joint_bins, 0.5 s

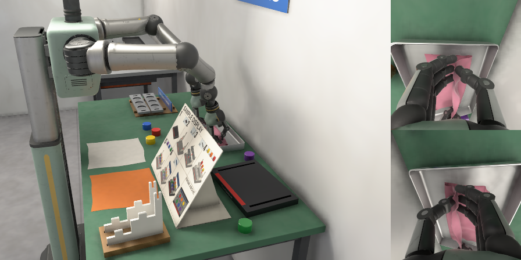R joints 94 20 -122 83 -53 -7 -26, 632 -126 866, 26 0 -97, -97 0 -26, 0, tips 0 -8 143, 23 7 146, 0 10 147, -23 6 145. L joints 95 13 -122 83 -55 -6 -19, 624 76 875, 26 0 -96, 96 1 26, 0, tips 0 7 143, 23 -7 145, 0 -10 146, -23 -7 146. Torso joints 784. Base. Camera 90 -1537 1617, 26 87 -43, 96 -28 1

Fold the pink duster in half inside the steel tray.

125 130 127 135 129 122 131 0 128 128 128 128 128 128 128 128 128 128 128 128 125 130 127 137 129 120 133 0 128 128 128 128 128 128 128 128 128 128 128 128 128 128 128 128
